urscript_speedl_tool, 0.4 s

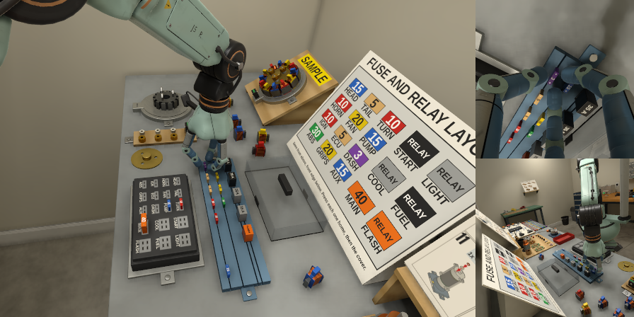R -30 485 530, -7 100 -2, 97 7 23, 18, tips 0 -17 146, 15 8 146, -15 8 146. Base. Camera 520, 6 66 75, 100 -9 0

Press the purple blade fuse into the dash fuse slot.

speedl(in_tool([0.000, 0.001, 0.016, 0.00, 0.00, 0.00]), a=5)
rq_move(222)
set_thumb([0.000, 0.000, 0.000])
set_index([0.000, 0.000, 0.000])
set_middle([0.000, 0.000, 0.000])
set_base([0.000, 0.000, 0.000])
